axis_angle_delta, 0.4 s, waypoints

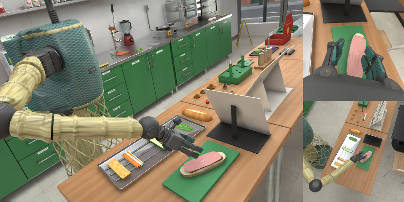R 837 -251 108, 54 47 -70, 66 -75 1, 59. Base. Camera 1084 -944 708, -45 78 -43, 89 41 -19

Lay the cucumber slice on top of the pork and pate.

position: -4.4 2.3 1.0; rotation: 0.03 -0.02 -1.00 12.6
base: 0.0 0.0 0.0
